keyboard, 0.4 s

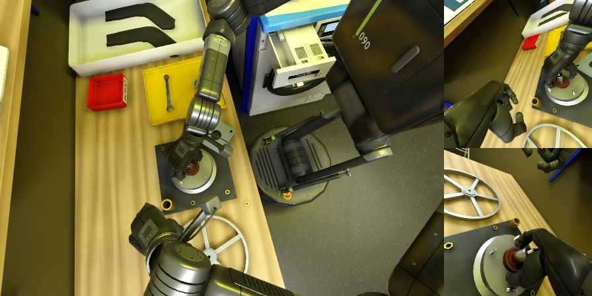R -139 634 147, -1 100 -1, -73 -1 -68, 61, tips 15 9 124, 24 84 126, 6 85 125, -10 41 59, -21 39 55. L -154 497 -12, 0 100 0, 84 0 -54, 9, tips 17 -30 106, 18 -64 108, 6 -43 74, -10 -40 66, -21 -39 60. Base. Camera 710, -5 95 31, 100 6 0

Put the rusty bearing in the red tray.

R> x4 thumb 0 2 0 middle 0 -1 0 ring 0 -1 4 little 0 0 3
